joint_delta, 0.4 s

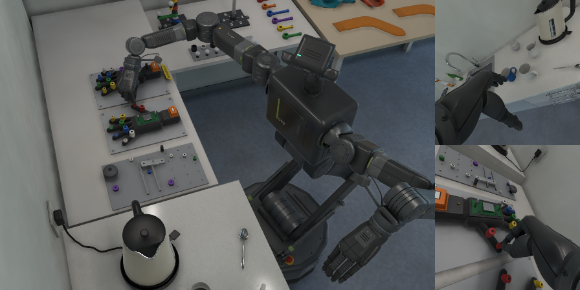R joints 92 85 -90 77 124 -62 -59, 454 -525 911, 5 4 -100, 76 65 6, 0, tips 15 40 124, 17 50 125, 6 44 65, -10 40 58, -21 40 53. L joints 32 106 12 95 105 -90 8, 352 503 1198, 0 0 -100, -100 0 0, 96, tips 15 12 123, 21 -106 124, 4 -106 125, -13 -107 122, -28 -104 102. Torso joints 240. Base. Camera 915 705 2250, -37 -50 -78, -83 55 4

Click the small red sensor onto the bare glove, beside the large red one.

R497505498508502505498500t501513495i502488496m500501498r499501498l500500499 L508497498500498495499500 B500500500
